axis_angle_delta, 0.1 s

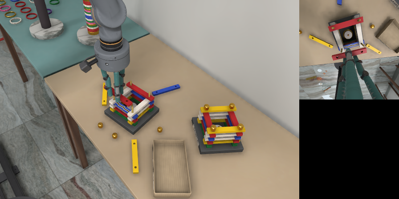R 568 -64 138, 1 0 -100, 62 -78 1, 27. Camera 256 -592 760, 45 51 -73, 78 -63 4

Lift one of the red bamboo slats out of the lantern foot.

position: -1.9 3.2 0.2; rotation: 0.00 0.00 -1.00 7.9; gripper: 1.8
